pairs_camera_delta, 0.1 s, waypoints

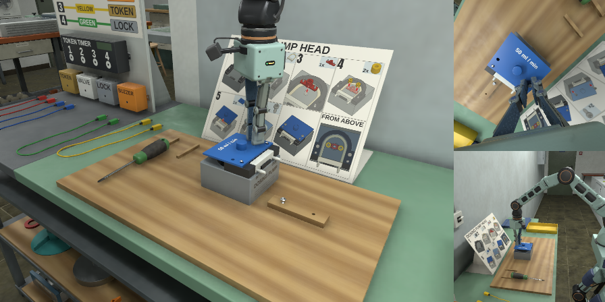R 59 -37 676, 1 89 46, -37 -42 83, 12. Base. Camera 1191, 0 -89 -45

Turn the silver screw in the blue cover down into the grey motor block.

position x=+0 y=+1 z=+1 rotation rx=+0.1 ry=+5.4 rz=+3.0 grip=-12 | base forward=+0 left=+0 turn_left=+0.0
